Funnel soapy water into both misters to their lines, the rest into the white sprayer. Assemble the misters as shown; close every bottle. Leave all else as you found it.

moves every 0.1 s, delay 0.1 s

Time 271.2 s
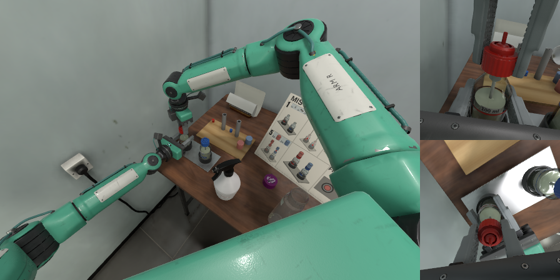C549 R472630379500600500548500412033e553536353 L475643385555512583583500445045e392617266 E482549

R499499498500535500500
R500499498500514500500
R500499499
R501499499500496500500e497501500
R500499499500478500500e499503500
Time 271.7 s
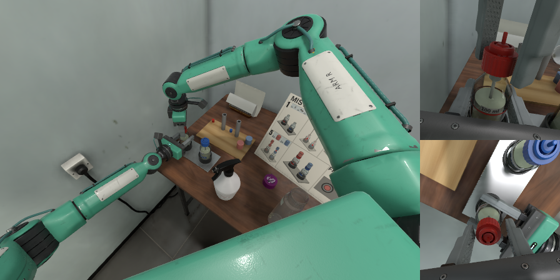C549 R472630378500600500508500400047e552534353 L475643386555512583583500445045e391617267 E482549

R500499499500458500500
R501500499500448500500e502511502
R501499499500446500500
R500498499500446500500
R501499499500446499500e501509501
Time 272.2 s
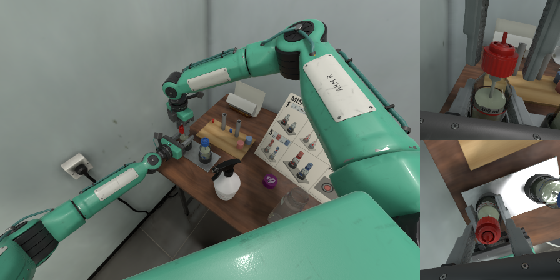C549 R472630378500600500577500436047e553536353 L475643386555512583583500445045e391616267 E482549

R501500499500447500500
R500499499500446500500e500508501
R500499499500446500500
R500499499500446500500e499508501
R501500499500446500500
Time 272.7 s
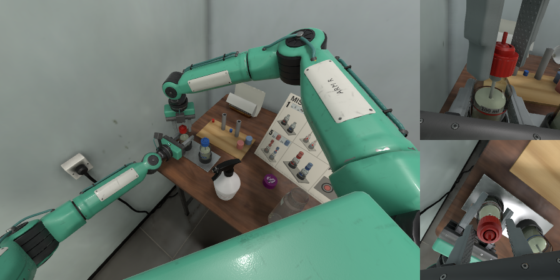C549 R472630378500600500596500527047e555540354 L475643386555512583583500445045e391617267 E482549

R500499499500446500500e500505500
R501499499500446499500
R500499499500446500500
R500499499500445500500e499508501
R501500499500446500500
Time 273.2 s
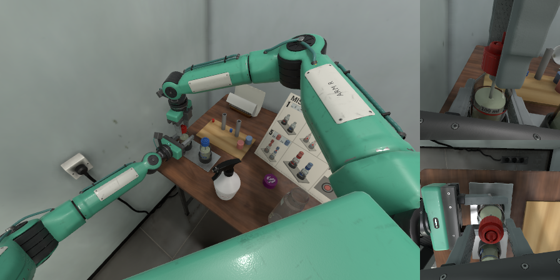C549 R472630378500600500531500595047e556543354 L475643386555512583583500445045e391616267 E482549

R500499499500446500500e499504500
R501500499500447500500
R500499499500446500500e499505500
R500499499500446500500
R500499499500446500500e499504500
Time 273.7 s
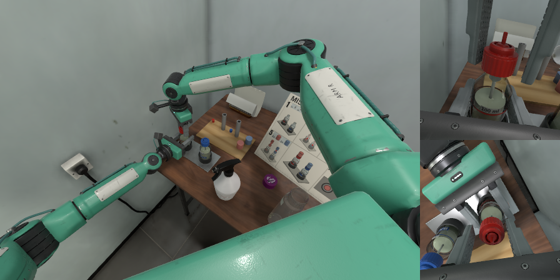C549 R472630378500600500438500579047e557546354 L475643386555512583583500445045e392617266 E482549

R500499499500446500500
R500499499500446500500e499504500
R501499499500446500500
R501499499500447501500e500504500
R500499499500446501500
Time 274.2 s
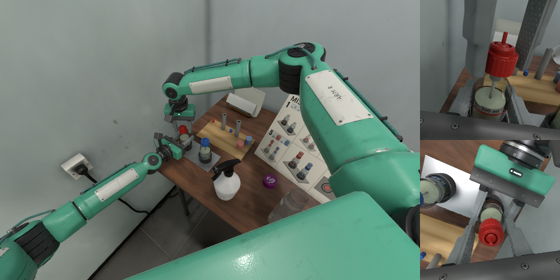C549 R472630378500600500400500493047e557547354 L475643386555512583583500445045e392617266 E482549

R500499499500446500500
R500499499500449500460e498504500
R501499499500468500460
R500498499500488500460
R500499498500498500490
